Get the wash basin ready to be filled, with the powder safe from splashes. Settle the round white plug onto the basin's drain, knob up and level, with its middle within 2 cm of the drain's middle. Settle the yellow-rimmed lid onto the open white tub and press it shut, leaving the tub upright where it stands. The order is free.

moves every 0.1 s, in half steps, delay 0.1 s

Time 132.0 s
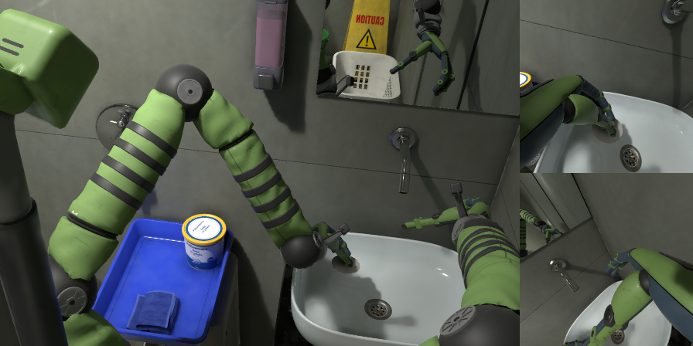C537 R594689475463561570589503545118t515472641i523610644m506610644e559621341 L563746499563576513519500402008t515470647i523447644m506448643e473634488

L589592487501532497500e562592525
L577590490501530497500
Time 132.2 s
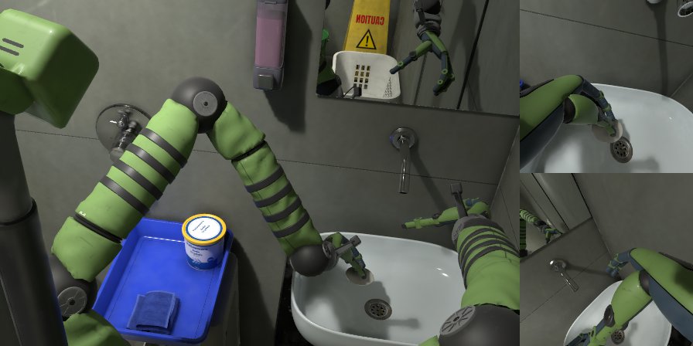C537 R594689475463561570589503545118t515472641i523610644m506610644e559621341 L572754497565576506510500400007t515470647i523447644m506448643e479642489

L565586492499524498500
L545580495500518500500
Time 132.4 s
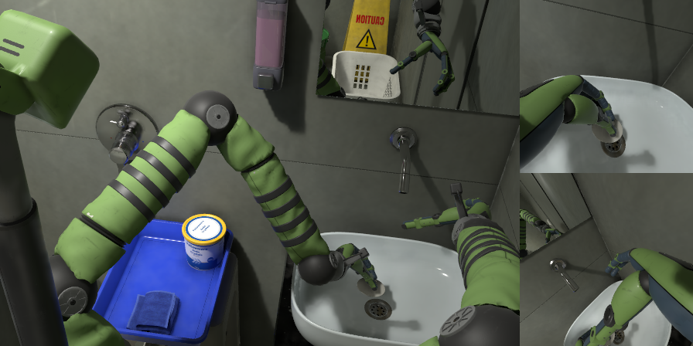C537 R594689475463561570589503545118t515472641i523610644m506610644e559621341 L578761496565576501501500400007t515470647i523447644m506448643e483649491

L524574496500510500500
L508560497
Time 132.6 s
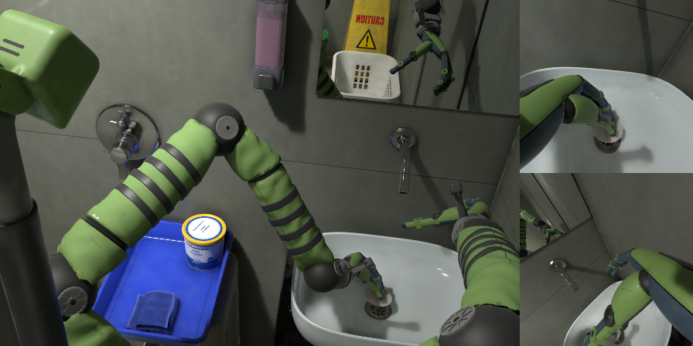C537 R594689475463561570589503545118t515472641i523610644m506610644e559621341 L582768496565576498497500400007t515470647i523447644m506448643e486655492

L500546500
L498532501
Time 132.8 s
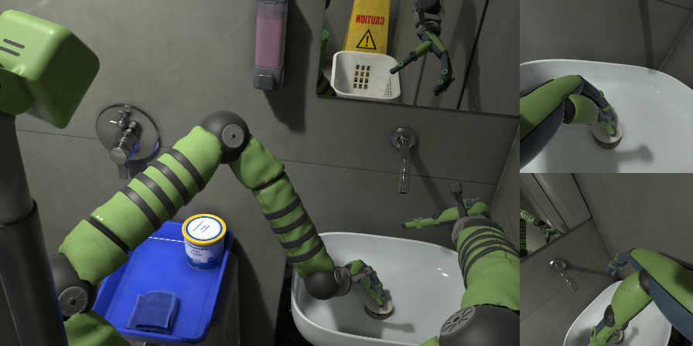C537 R593689475463561570589503545118t515472641i523610644m506610644e559621341 L582773496565576498497500400007t515470647i523447644m506448643e488659492

L498524501
hold
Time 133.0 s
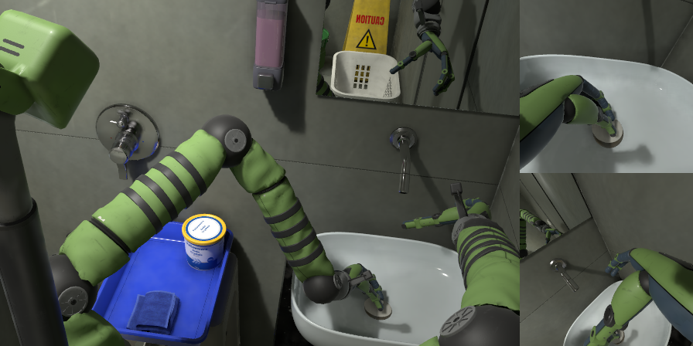C537 R593689475463561570589503545118t515472641i523610644m506610644e559621341 L582775496565576498497500400007t515469647i523447644m506448643e489660492

hold
Lt501491499i499508497m500501500
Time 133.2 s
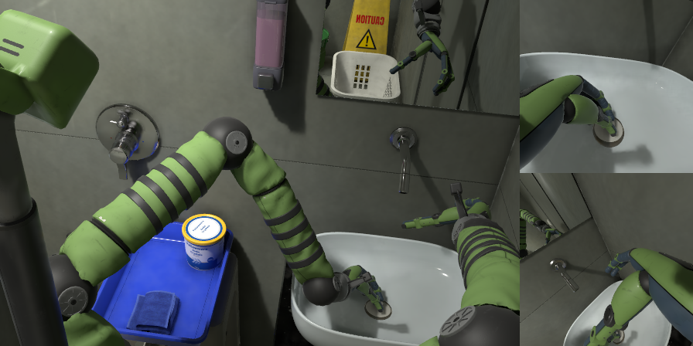C537 R593689475463561570589503545118t515472641i523610644m506610644e559621341 L582776496565576498497500400007t516469647i523447644m506448643e489661492

Lt501490499
L497502499
Lt501492500i499506498
L497500499t500497500i499502499
L497498499t500501500i499500500m500499500
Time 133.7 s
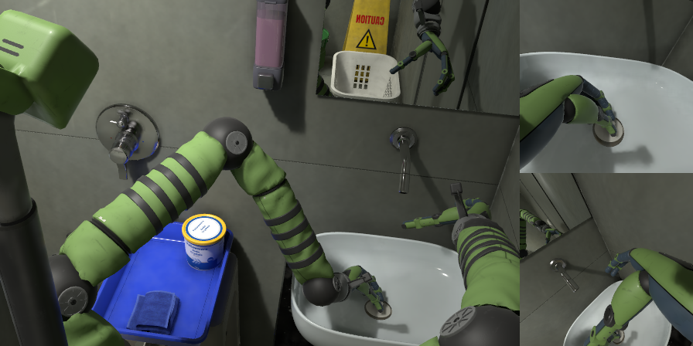C537 R593689475463561570589503545118t515472641i523610644m506610644e559621341 L582776496565576498497500400008t516470647i523446644m506448643e489661492

L497492499t500501500i500499500
L497482497t500501501i500499500m500498500
L495464498t500502500i500498499m500497499
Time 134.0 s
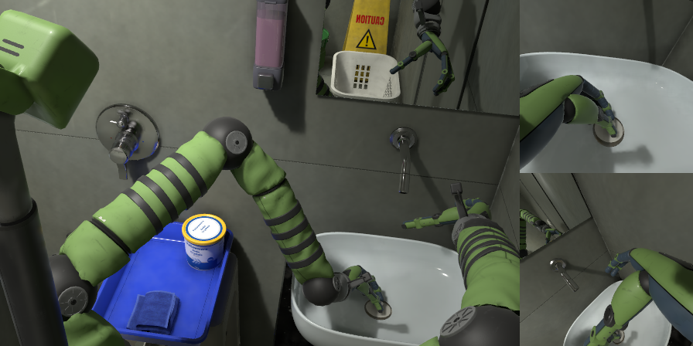C537 R594689475463561570589503545118t515472641i523610644m506610644e559621341 L582775496565576498497500400011t516472647i523445644m506447643e489660492

L492446496t500506500i500495499m500493500
L483428493t500512500i500489500m500488501
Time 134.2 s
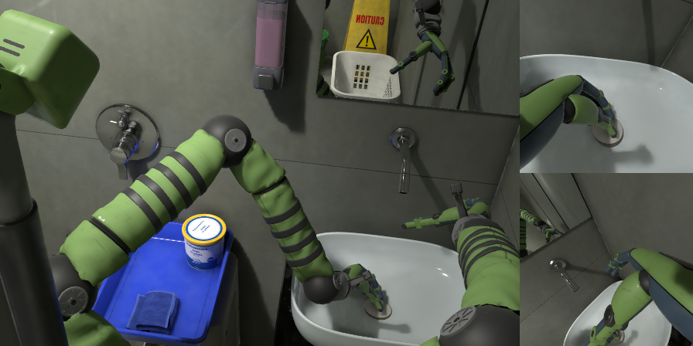C537 R594689475463561570589503545118t515472641i523610644m506610644e559621341 L581772495565576498497500400014t516473647i523444643m506445643e487657492

L474414488t499516500i500485501m500485501e460432495
L460404482t499518498i500484500m500485500
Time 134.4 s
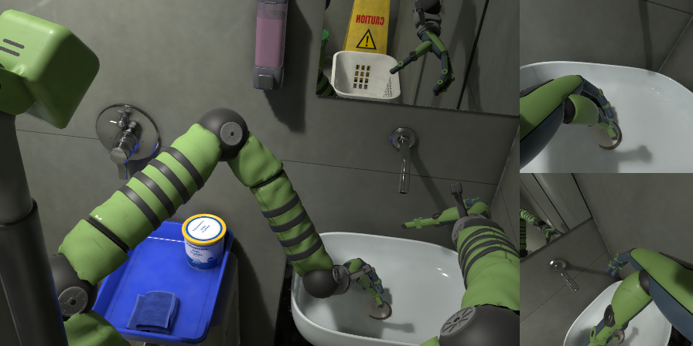C537 R594689475463561570589503545118t515472641i523610644m506610644e559621341 L580766495565576498497500400029t516480647i523436644m506437644e484651491

L448400478t500518498i500484500m500484500
L440404475t500518497i500483500m500483500
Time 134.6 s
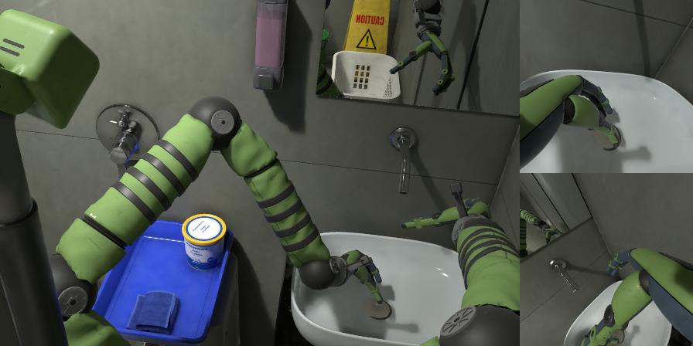C537 R593689475463561570589503545118t515472641i523610644m506610644e559621341 L577757493565576498497500400051t515492646i523425644m506427644e479643490

L439414473t500518497i500483500m500482500
L446426475t500515500i500485500m500484500
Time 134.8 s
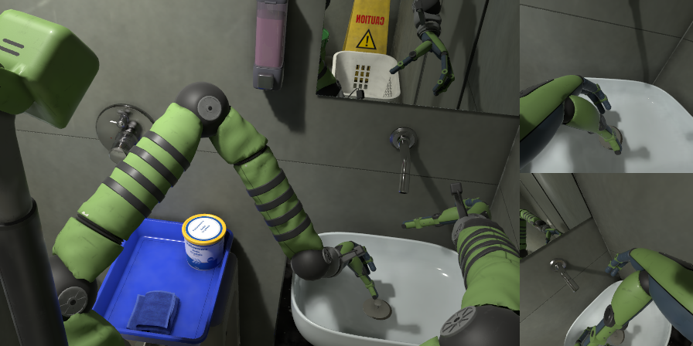C537 R593689475463561570589503545118t515472641i523610644m506610644e559621341 L571749491565576498497500400074t515503644i523414644m506415644e474636489

L454438478t500511499
L462450484t500503500
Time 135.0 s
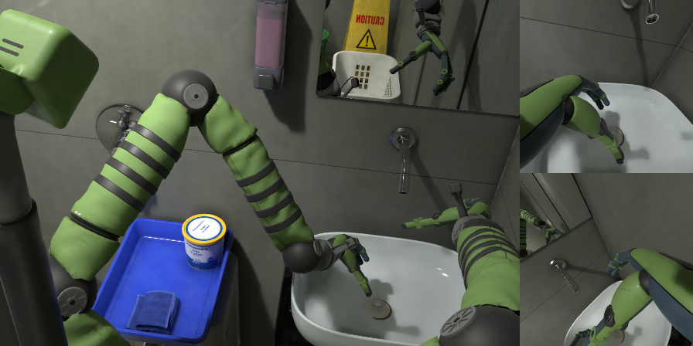C537 R593689475463561570589503545118t515472641i523610644m506610644e559621341 L566742489565576498497500400096t515514645i523403644m506403644e469630487

L468460488t500502499
L478470491t500499500
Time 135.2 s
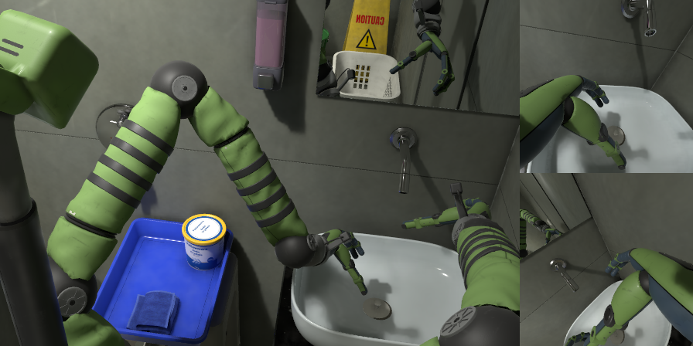C537 R593689475463561570589503545118t515472641i523610644m506610644e559621341 L564739488565576498497500400098t515515644i523402644m507402644e466627485

L485480493t500503498
Lt500503498
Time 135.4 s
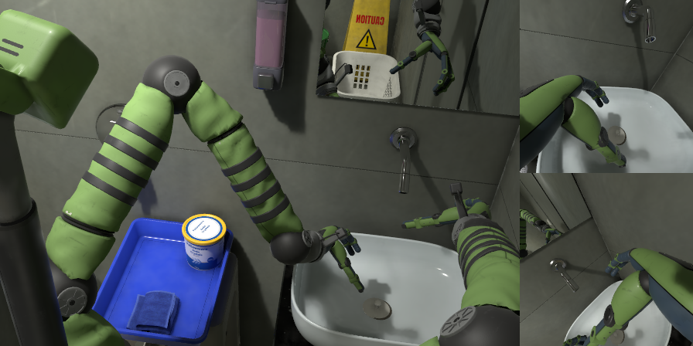C537 R593689475463561570589503545118t515472641i523610644m506610644e559621341 L562736487565576498497500400097t515514644i523402644m507402644e464625485

L495494498
hold
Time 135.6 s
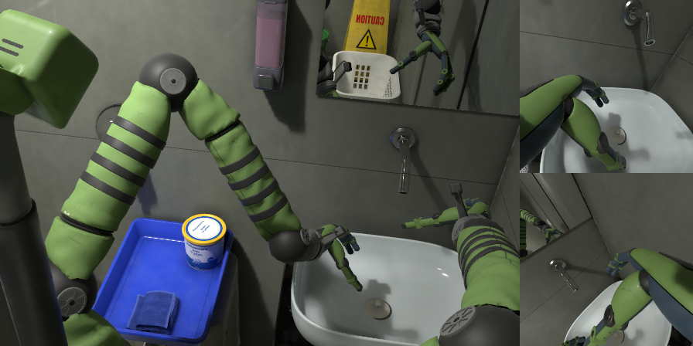C537 R593689475463561570589503545118t515472641i523610644m506610644e559621341 L561736487565576498497500400099t515517643i523402644m507402644e464625485

hold
hold
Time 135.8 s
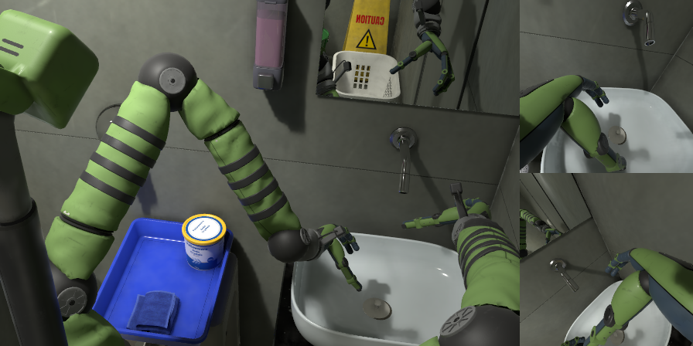C537 R593689475463561570589503545118t515472641i523610644m506610644e559621341 L561735487565576498497500400100t515517643i523402644m507402644e464625484

hold
hold
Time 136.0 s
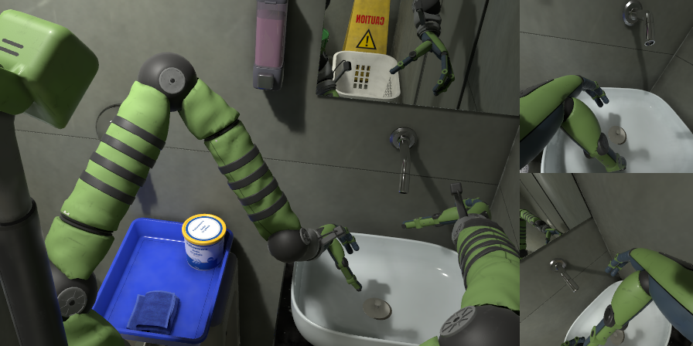C537 R593689475463561570589503545118t515472641i523610644m506610644e559621341 L561735487565576498497500400100t515517643i523402644m507402644e464625484

hold
hold
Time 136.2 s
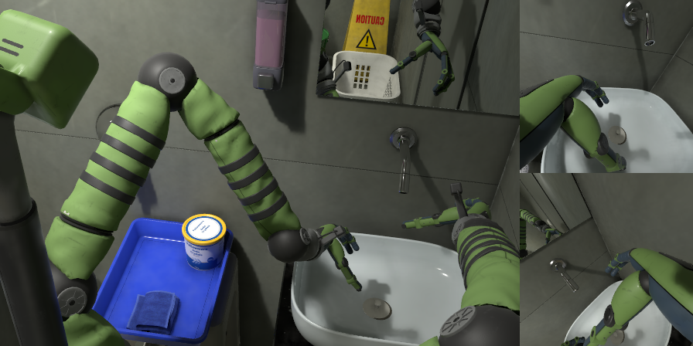C537 R593689475463561570589503545118t515472641i523610644m506610644e559621341 L561735487565576498497500400100t515517643i523402644m507402644e464625484

hold
hold
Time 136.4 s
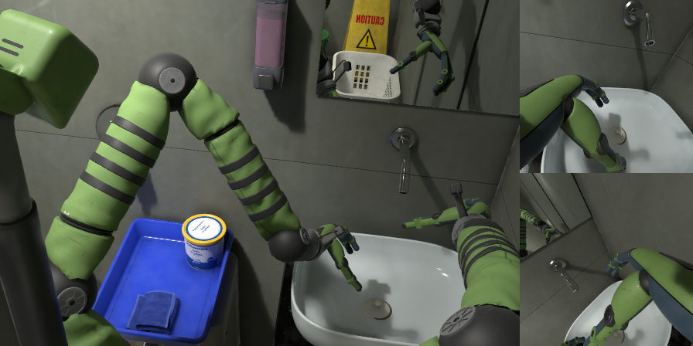C537 R593689475463561570589503545118t515472641i523610644m506610644e559621341 L561735487565576498497500400100t515517643i523402644m507402644e464625484

done
